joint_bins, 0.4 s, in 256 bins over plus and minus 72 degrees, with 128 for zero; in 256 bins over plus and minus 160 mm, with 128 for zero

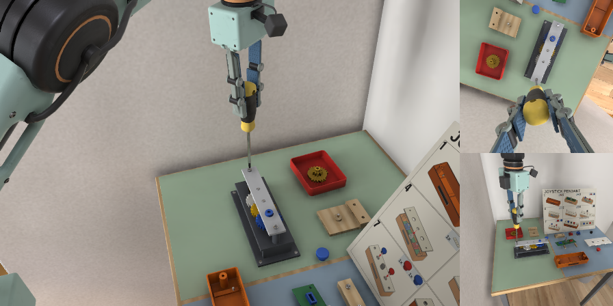R joints -12 43 46 64 -29 83 -75, 513 345 250, 0 1 -100, -80 -60 0, 31. Torso joints 320. Base. Camera 362 -263 652, 14 76 -64, 97 -24 -7

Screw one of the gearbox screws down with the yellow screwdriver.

133 133 142 127 117 132 51 46 128 128 128 128
